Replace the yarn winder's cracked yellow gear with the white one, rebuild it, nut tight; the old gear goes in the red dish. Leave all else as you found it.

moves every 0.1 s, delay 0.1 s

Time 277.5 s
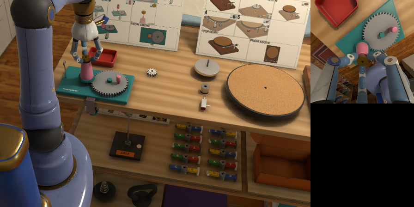C544 R453708517500600500528500404027t500480647i519511646m481511647e437623448

R501501502500495500500i496498500
R501501502500487500500t500504498i498498499m505497498
R500501502500476500500t500508497i494496497m510495496
R500501501500461501500t500509497m511495496
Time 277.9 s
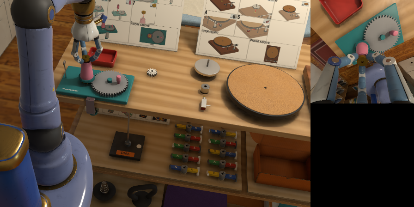C544 R453708517500600500541500409025t500481647i517510647m481510647e437623448

R501500501500449501500t500508497i494496497
R501500502500444500500t500508497i493495496m511495496
R501500502500443500500t500509496i491494495m511495495
R501500502500443501500t500510496m512495495
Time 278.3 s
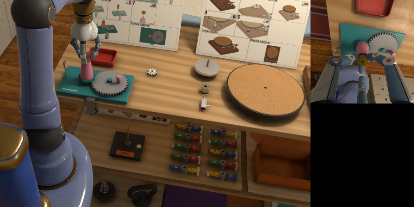C544 R453708517500600500591500459023t500482647i517510646m482509647e437623448

R501500502500442501500
R501500502500442501500
R502500502500443500500
R502500502501443501500
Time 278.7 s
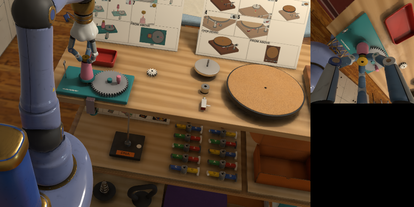C544 R452708517500600500592500540022t500482647i516510646m482509647e437623448

R501500502501442501500
R501500503500442501500
R501500503500443500500
R501500503500443500500
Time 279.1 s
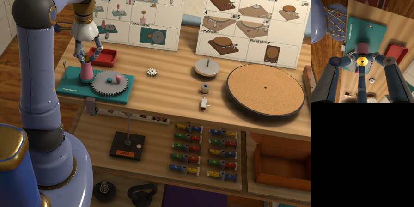C544 R453708517500600500533500595022t500481647i517510646m482509646e438623448

R501500503501442501500
R501500503500442501500
R501500503500443501500
R500500503500443501500
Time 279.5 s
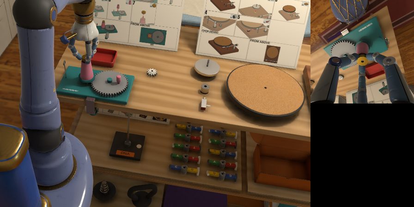C544 R453708517500600500452500588022t500482647i517510646m483509646e438623448

R500500503501443501500
R500500503501442500500
R500500503501442500500
R500500503500442501500
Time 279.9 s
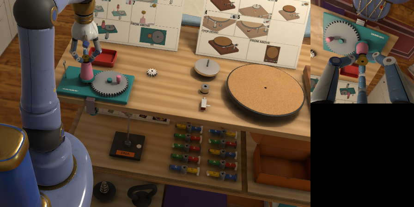C544 R453708517500600500403500524022t500482647i517510646m483509646e438623448

R500500502500443501500
R500500502500443501500
R500500502500443500500
R500500502500442500500
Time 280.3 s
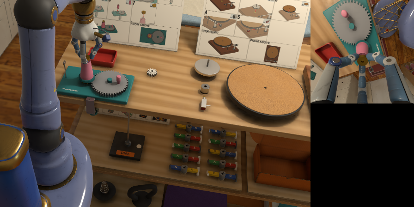C544 R453708517500600500416500445022t500482647i517510646m483510646e439623448

R500500502501446501500
R500500502500465501500
Ri491493495m511495495
R500500501500498500500
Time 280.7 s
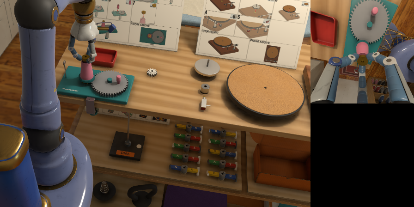C544 R453708517500600500464500407022t500482647i517510646m483510647e439623448

R501500501
hold
Rt500507497i493495497m509496497
R500500501500501500500t500502499i498498499m503499499
R500500501500503500500t500499500i501500500m499500500
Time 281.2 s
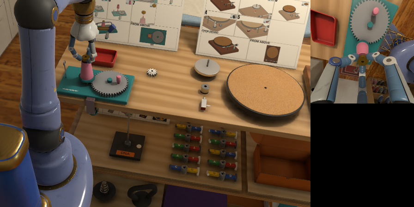C544 R453708517500600500464500407023t500482647i518510646m483510647e439623448

R500500502500507500500t500499500i501501500m499501500
R501501502499514500500t500499500i502501500m499501500
R501501502499530500500t500498500i502502500m498501500
R501501502499545499500t500493500i504503500m495502500
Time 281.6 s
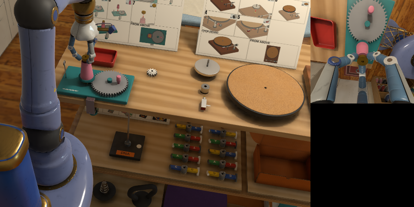C544 R453708517500600500450500414027t500479647i520510646m481511647e439623448

R500500502500553499500t500494499m496502499
R500500502500554499500t500496499i501501500
R500501502500555500500
R500501502499555500500
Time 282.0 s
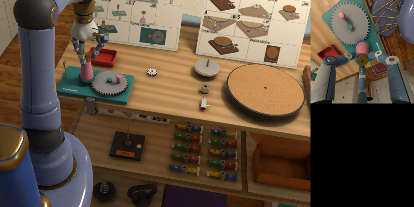C544 R453708517500600500404500471036t500474646i523513646m477513646e439623448

R500501502499554500500
R501500502499554500500
R501500502500555500500
R501501502500555499500i501500500
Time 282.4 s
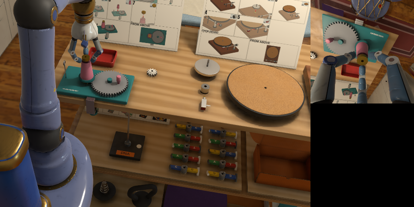C544 R453708517500600500417500556036t500474646i522513646m477513646e439623448

R500501501499555499500
R500501502499554500500
R500500502500554500500
R501500502500555500500
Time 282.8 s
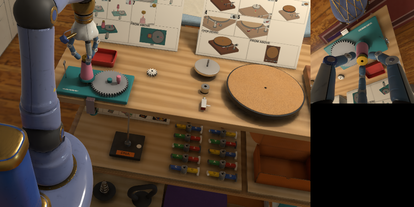C544 R453708517500600500472500596037t500474646i523513646m477513646e438623448

R501501502499555500500
R501501502499555500500
R500501502500555499500
R500500501500554499500
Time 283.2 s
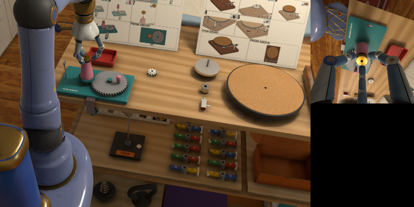C544 R453708517500600500549500587037t500474646i523513646m477513646e438623448

R500500502500554500500
R500500502500555500500
R500501502499555500500
R501501502499554500500
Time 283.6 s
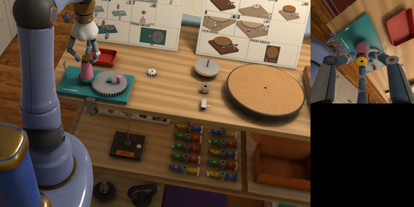C544 R453708517500600500596500527037t500474646i523513646m477513646e438623448

R501501502500554499500
R501500502500555499500
R500500501499555499500
R500501502499555500500
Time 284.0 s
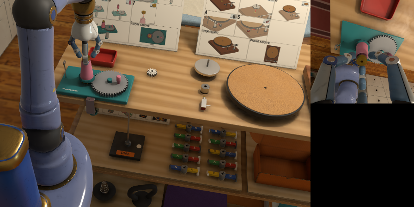C544 R453708517500600500587500451037t500474646i523513646m477513646e438623448

R500501502500554500500
R500500502500551499500
R500500502500533499500
R501501502500513500500
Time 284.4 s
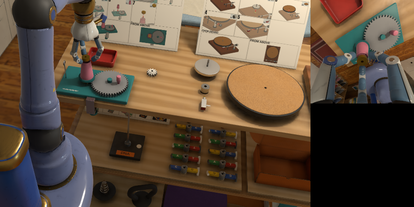C544 R453708517500600500531500405037t500474646i523513646m477513646e438623448

hold
hold
Rt500502500i498499500m502499500
R500500502499499500500t500504500i496498500m503498500
R500500502499498500500t500504500m503498500
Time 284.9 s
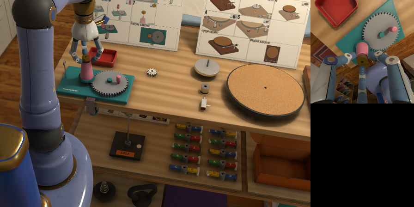C544 R453708517500600500527500404035t500475646i522512646m478513646e438623448

R500501502500498500500t500504500i496498500m503498500
R501501502500497500500t500504500i496498500m503498500
R501500501500495500500t500504500i496498500m504498500
R500500502500487500500t500504500i496498500
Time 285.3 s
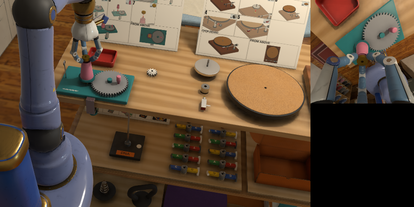C544 R453708517500600500531500405026t500480646i518510647m481511646e438623448

R500501502500476500500t500501499i498499499m501500499
R500501502500461501500t500504498i494496497m505498498
R500501502500449501500t500507497i491494495m509495496
R500500502500444501500t500509496i490493494m511494495
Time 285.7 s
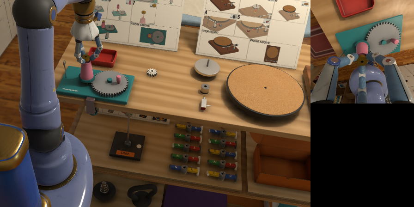C544 R453708517500600500567500426024t500480646i516510646m482510646e438623448

R500500501501443500500i490493495
R501500501501443501500
R501500501500442501500m510495495
R501500502500442500500t500508497m509496496
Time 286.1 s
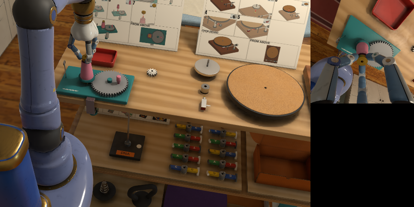C544 R453708517500600500600500499022t500481646i516509646m483509646e438623448

R501500502500442500500
R501500502500443501500
R501500502500443501500
R501500502500443501500
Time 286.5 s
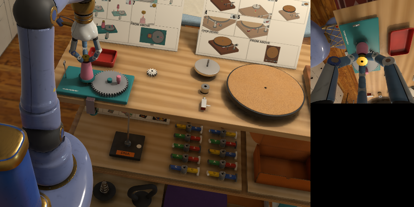C544 R453708517500600500568500573023t500480646i516509646m483509646e438623448

R501500502500442500500
R501500502500442500500
R501500502500442501500
R501500502500443501500
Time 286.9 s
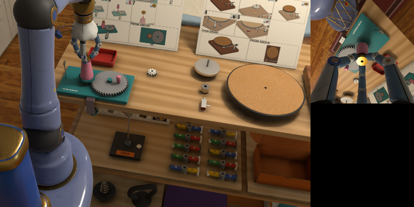C544 R453708517500600500492500600023t500481646i517509646m483510646e439623448

R501500502501443501500
R501500502501442500500
R501500502500442500500
R501500502500442500500
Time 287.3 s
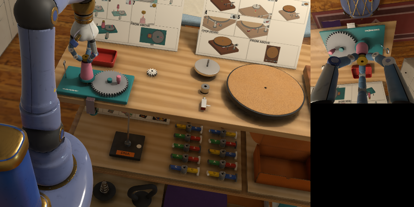C544 R453708517500600500421500561022t500481646i517509646m483510646e439623447

R501500503500443501500
R501500502500443501500
R501500502500442500500
R500500502501442500500
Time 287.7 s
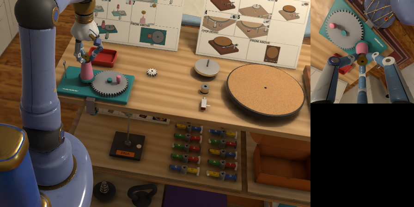C544 R453708517500600500401499484022t500481646i517510646m483510646e439623448

R500500502501443501500
R500500502500443501500
R500500502500446500500
R500500502500465500500
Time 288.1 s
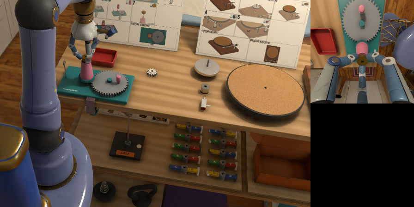C544 R453708517500600500445500416022t500481646i517510646m483510646e439623448

R500500502500486500500
hold
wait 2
Ri490492494m508494496
hold
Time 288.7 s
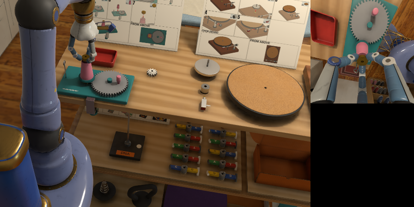C544 R453708517500600500464500407022t500481646i517509646m483510646e439623448

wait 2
R500500502500501500500t500504498i495496497m504497498
R500499502500503500500t500501500i500500501m501500500
R500499502500507500500t500499500i501501500m499501500
R500500502500514500500t500498500i501501500m498501500
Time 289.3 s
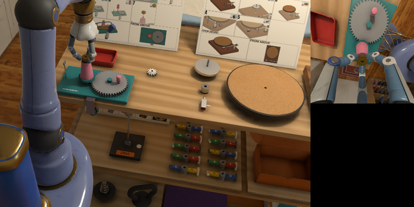C544 R453708517500600500459500409025t500480647i518510647m482511646e439623447

R500500502500530500500i501501499m498501500
R501501502500545500500t500497500i502501500m497501500
R501501502499553500500t500497500i503502500
R500501502499554500500t500497500
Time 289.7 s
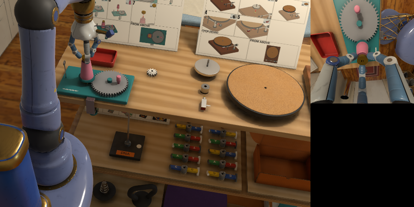C544 R453708517500600500423500437030t500477647i520511647m480511646e439623447

R500500502499555499500t500498500m499501500
R501500502499555499500t500498500i501501500m499501500
R501501502500555500500
R500501502500554500500
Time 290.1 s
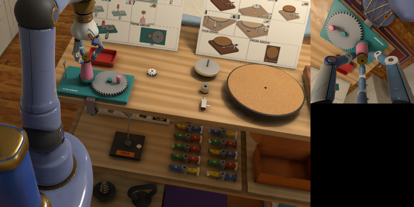C544 R453708517500600500401500511034t500475647i522512647m478512646e439623448

R500500501499554500500
R501500502499555499500
R501501502500555499500m499500500
R500501502500554500500
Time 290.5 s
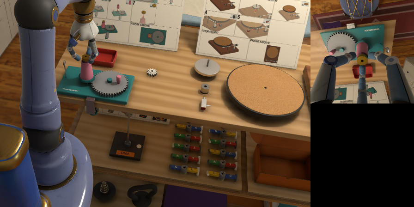C544 R453708517500600500437500578035t500474647i522513647m478513646e439623448

R500501502500554500500
R501501502499555500500
R501500502499555500500
R501500502499555500500
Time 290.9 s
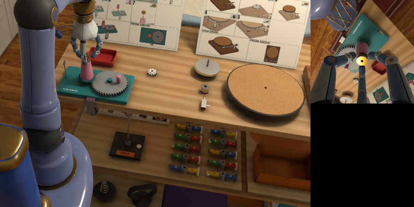C544 R453708517500600500511500599036t500474647i522513647m477513646e439623448

R500501502500555499500
R500501502500554499500
R500500502500554499500
R501500502499555500500
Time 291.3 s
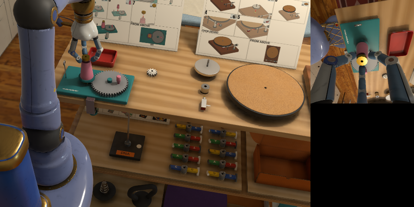C544 R453708517500600500578500562036t500474647i522513647m477513646e439623448

R501500502500555500500
R501501502500555500500
R500501501500554499500
R500501502499554499500
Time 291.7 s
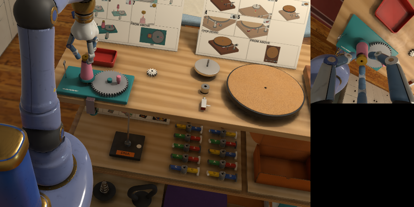C544 R453708517500600500599500488036t500474647i522513647m477513646e439623448

R500500502499555500500
R500500502500555500500
R500500502500554499500
R500501501499551499500
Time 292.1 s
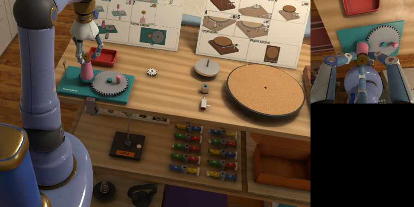C544 R453708517500600500562500421036t500474647i522513647m477513646e438623448

R501501502499533500500
R501501502500513500500
hold
hold
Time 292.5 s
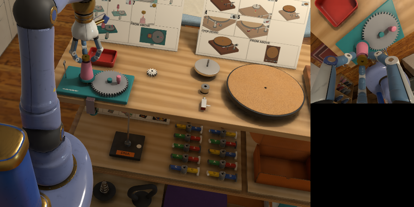C544 R453708517500600500527500404036t500474647i522513647m477513646e438623448

R500500502500499500500t500503500i497498500m502499500
Rt500505500i495497500m504498500
R500500502500498500500t500505500
Rt500505500i495497500m504498500
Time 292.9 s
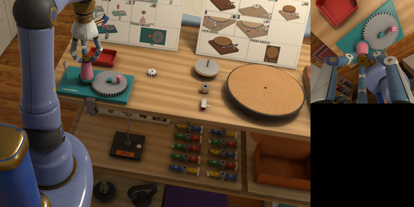C544 R453708517500600500528500404029t500478647i519511647m479511646e438623448

R501501502500497500500t500505500i499500499m504498500
R500501502500495500500t500503500i499500499m504498500
R500501501500487500500t500502499i495497498m503499499
R501501501500476500500t500505497i491494496m507497496
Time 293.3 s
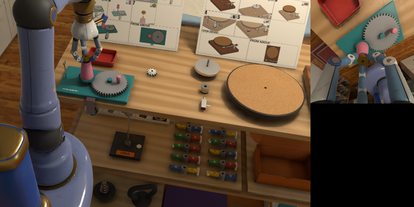C544 R453708517500600500534500406025t500481647i518511647m482510647e438623448

R501501502500461501500t500506497i490493496m507497496
R500500502500449501500t500507497m507497497
R500500502500444500500t500508497i491493496m509496497
R500500502500443500500t500508496i490492495m510496496
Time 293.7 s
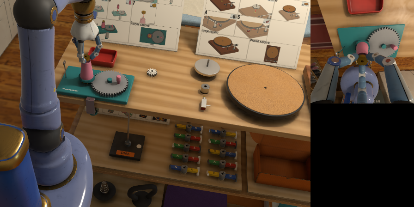C544 R453708517500600500581500441023t500481647i516510647m482510646e438623448

R500500502500443501500t500509496m510495495
R501500502500442501500i490491495
R501500502500442501500
R501500502500442500500
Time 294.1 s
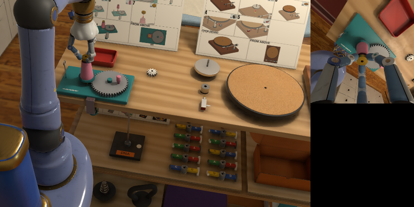C544 R453708517500600500598500520022t500481646i516510647m482509646e439623448

R501500502500443501500
R501500502500443501500
R501500502500442501500
R501500502501442500500
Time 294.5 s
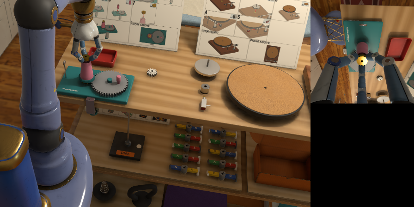C544 R453708517500600500552500586022t500481646i516510647m483509646e439623448

R501500502501443500500i491491495m510497496
R501500502500443501500
R501500502499442501500
R500500502500442500500
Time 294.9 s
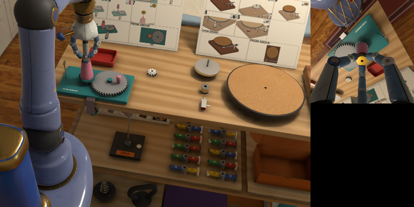C544 R453708517499600500472500596023t500480646i517509647m483509646e439623447

R500500502501443500500
R501500502500443500500
R501500502500442500500
R501500502500442501500
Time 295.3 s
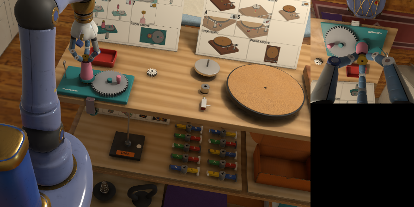C544 R453708517500600500410500544023t500481646i517509647m483510646e439623447

R501500502500442501500
R500500502500443500500
R500500502501443500500m509495496
R500500502501442501500
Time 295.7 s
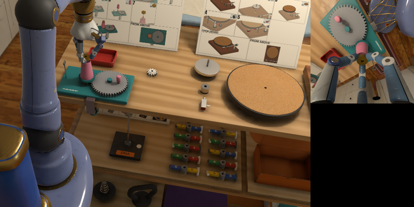C544 R453708517500600500407500464023t500481646i517509647m483510646e439623447

R501500502500442501500
R501500502500446500500
R500500502500466500500
R500500502500487500500
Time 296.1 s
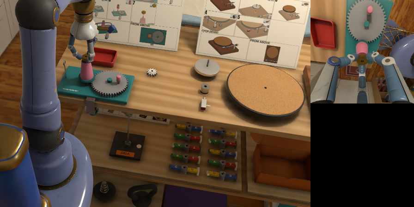C544 R453708517500600500459500409023t500481646i517509647m483510646e440623447

Rt500508497i491493495m507496497
Rt500506497i493493496m506497497
Rt500505498i495495497m504497498
Rt500502499i498498499m502499499
R500501502500503500500t500499500i501500500m500501500
R500501502500507500500t500499500i501500500m499501500
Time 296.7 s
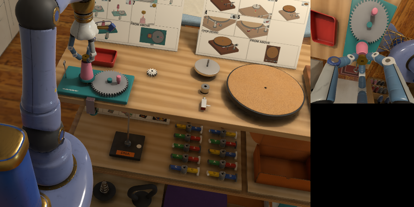C544 R453707517500600500464500407024t500480646i517509647m482510646e440623447

R501501502500514500500t500498500i501501500m498501500
R501501502500530500500t500498500i502501500m498501500
R500501502500545500500t500496500i505504500m496502500
R500500502500553500500i504503499
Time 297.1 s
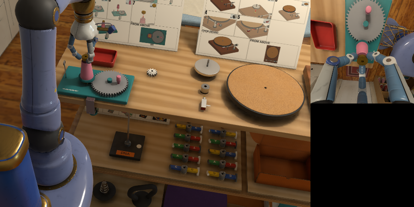C544 R453708517500600500443500418028t500478647i519510647m481511646e440623447

R501500502499555500500t500497500m498501500
R501501502499555500500
R500501502499554499500
R500500501499554499500
